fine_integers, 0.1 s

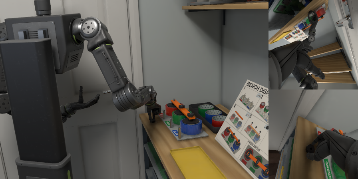R 379 -361 18, 0 0 -100, 99 -11 0, 19, tips 13 17 104, 13 61 105, 5 36 62, -9 34 55, -18 33 50. L 251 -72 204, 28 -39 88, -1 91 41, 81, tips 13 10 103, 18 -89 104, 3 -90 105, -11 -90 102, -24 -88 86. Base. Camera -1088 -735 607, 92 29 -27, 28 -96 -7
37863,-36051,1823,23365,20996,-25,1870,1263,1729,10373,1338,6080,10478,508,3638,6179,-858,3421,5475,-1795,3290,4961,25128,-7191,20410,4210,2772,699,8060,1265,1045,10327,1772,-8908,10424,335,-8957,10524,-1052,-9009,10211,-2364,-8790,8573,0,0,0

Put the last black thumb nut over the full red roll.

37787,-36043,1399,23367,20986,-27,2347,1240,1437,10478,1204,6458,10538,565,3618,6200,-865,3430,5497,-1814,3334,4971,25138,-7207,20402,4212,2776,698,8060,1263,1034,10330,1773,-8906,10425,333,-8955,10524,-1054,-9008,10211,-2366,-8789,8573,-8,-3,-2
